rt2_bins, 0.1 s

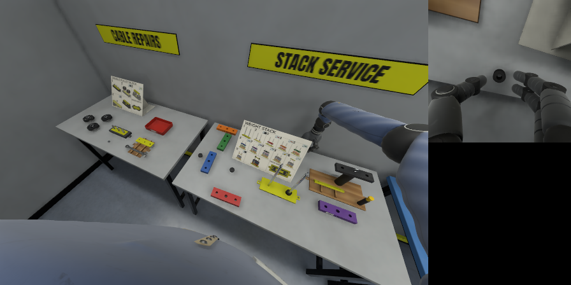R 1003 -273 63, 0 0 -100, -18 98 0, 53, tips 0 -38 176, 15 37 178, -15 37 178. Base. Camera 130 28 892, 59 29 -75, 43 -90 -1

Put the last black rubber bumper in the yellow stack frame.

0 129 127 121 128 128 128 204 128 129 128 128 127 128 128 127 128 128 128 128
